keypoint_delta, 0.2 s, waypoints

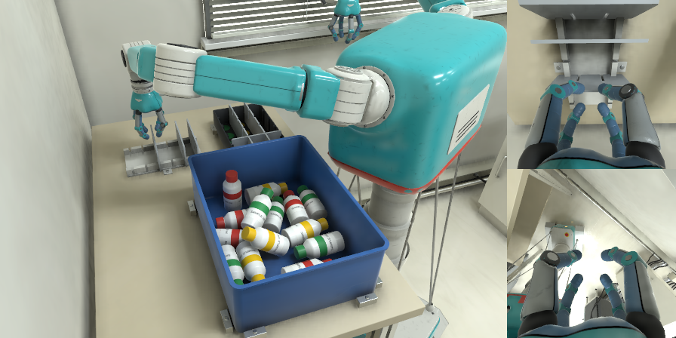R 299 473 1352, 3 100 0, 99 -3 16, 42, tips 0 -28 123, 27 0 123, 0 28 123, -28 0 123. L -286 595 965, 0 100 -1, 89 0 -46, 31, tips 0 22 123, 22 0 123, 0 -23 123, -22 0 123. Base. Camera 693, -1 60 80, 100 1 0

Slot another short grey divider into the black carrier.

R500500500505500501496501499t500500500i500500500m500500500r500500500 L502519500493499505509499497t500495500i495500500m500504500r505500500 B500500500
